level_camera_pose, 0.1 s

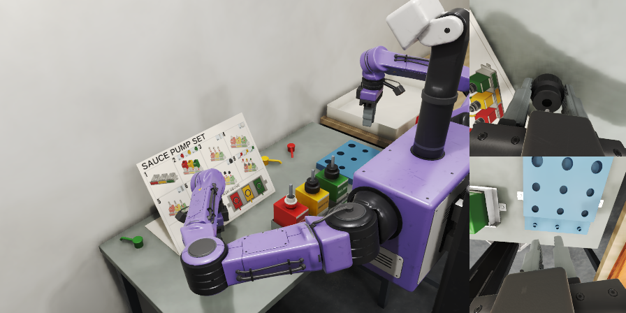R 401 704 1264, 0 100 0, 52 0 86, 20. L -118 888 923, 0 100 1, 25 1 -97, 45. Base. Camera 925, -4 54 84, 100 7 0
R600676566500600500552500586020 L471722481500600501525501403045 B500500500

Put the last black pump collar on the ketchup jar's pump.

L480710483500600500562500421039
